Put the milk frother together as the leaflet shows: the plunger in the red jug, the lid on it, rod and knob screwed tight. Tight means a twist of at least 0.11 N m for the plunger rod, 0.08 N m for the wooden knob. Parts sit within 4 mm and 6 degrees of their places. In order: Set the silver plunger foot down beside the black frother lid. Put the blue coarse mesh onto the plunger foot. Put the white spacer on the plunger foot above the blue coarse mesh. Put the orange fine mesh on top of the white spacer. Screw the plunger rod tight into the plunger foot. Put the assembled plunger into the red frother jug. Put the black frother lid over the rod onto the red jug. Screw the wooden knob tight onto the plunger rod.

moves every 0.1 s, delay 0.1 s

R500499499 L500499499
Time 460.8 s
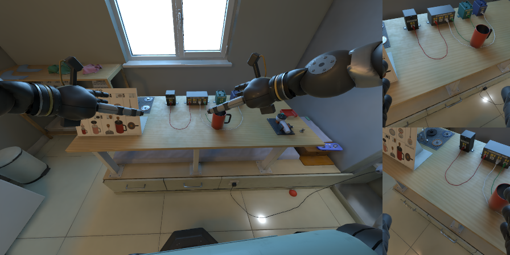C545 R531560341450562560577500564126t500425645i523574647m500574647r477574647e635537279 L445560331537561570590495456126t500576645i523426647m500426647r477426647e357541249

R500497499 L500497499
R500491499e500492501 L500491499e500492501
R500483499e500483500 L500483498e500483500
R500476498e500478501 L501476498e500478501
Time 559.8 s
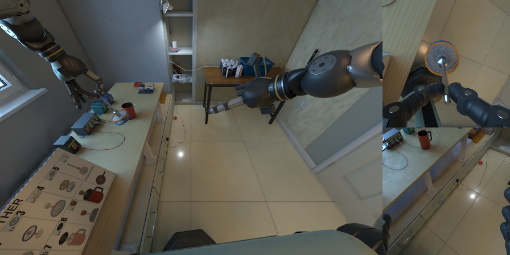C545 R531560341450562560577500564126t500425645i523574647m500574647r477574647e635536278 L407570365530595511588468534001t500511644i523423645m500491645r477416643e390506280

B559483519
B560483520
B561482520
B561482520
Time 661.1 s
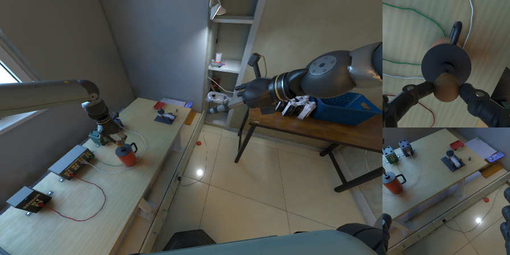C545 R531560341450562560577500564126t500425645i523574647m500574647r477574647e635536278 L404636356500600499600500494027t500524644i523417644m500478647r477422645e384533291

L500500499500447499500t500507500i500494496m500493500r500491495
L500500499501447499500i500488492r500485491
L500499498500447500500t500504501i500482488r500484490
L500499499500447500500i500485489r500485490
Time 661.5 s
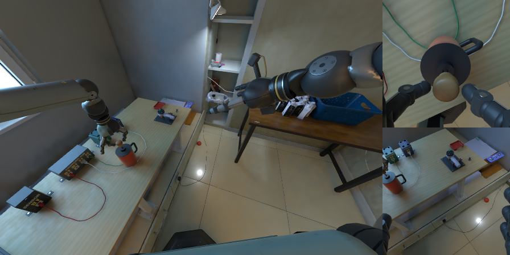C545 R531560341450562560577500564126t500425645i523574647m500574647r477574647e635536278 L404636356501600500574499567037t500528644i523416643m500473647r477415641e381538290

L500499499500446500500i500490493r500489492e500508502
L500500499500447499500e502499502
L500499499500447499500
L501499499500446500500i500495495e502501502
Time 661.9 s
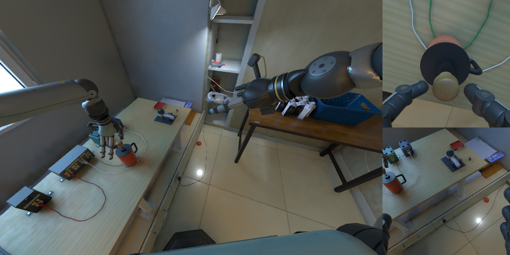C545 R531561341450562560577500564126t500425645i523574647m500574647r477574647e635537278 L404636356500600500504500600041t500530645i523403634m500471646r477399631e381540290

L500500498500447500500i500495496r500499499e502498501
L500499499500447500500
L500499499500446499500e502500502
L500499499500446499500
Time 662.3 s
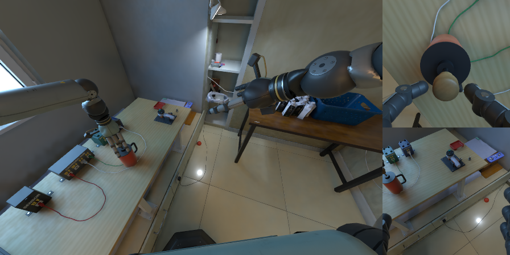C545 R531560341450562560577500564126t500425645i523574647m500574647r477574647e635536278 L404636356500600500431500572041t500530645i523398630m500471646r477398630e381540290

L500499499501450500500e501500501
L500500498500469500500
L500498499500489500500
hold
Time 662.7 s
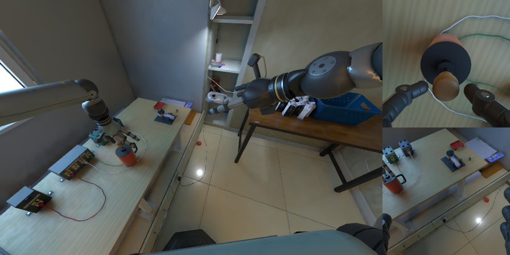C545 R531560341450562560577500564126t500425645i523574647m500574647r477574647e635537278 L404636356500600500401500513041t500530645i523398629m500471646r477398629e381540290

hold
L500500498500501500500t500498500m500502500
Lt500494500m500505500
L501500498500501500500t500491500m500508500
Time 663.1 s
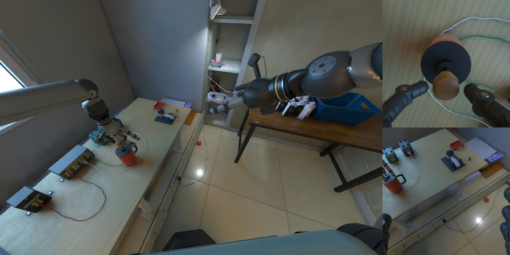C545 R531560341450562560577500564126t500425645i523574647m500574647r477574647e635537278 L404636356500600500401500512041t500530645i523398629m500471646r477398629e381540290

Lm500510500
L500499499500501500500t500495500m500505500
L500499499t500499500m500501500
Lt500489496i500502501m500515494r500502502
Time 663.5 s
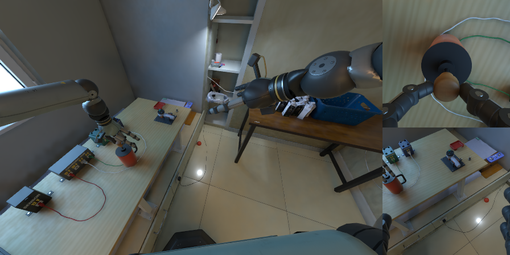C545 R531560341450562560577500564126t500425645i523574647m500574647r477574647e635537278 L404636356500600500401500513027t500523645i523398629m500479647r477398629e381540290

L500500499500501500500t500479491i500505504m500530486r500506505
Lt500475488i500506505m500536481r500506505
Lt500476489i500506505m500534482r500506505
L500501498t500476489i500506505m500535481r500506505
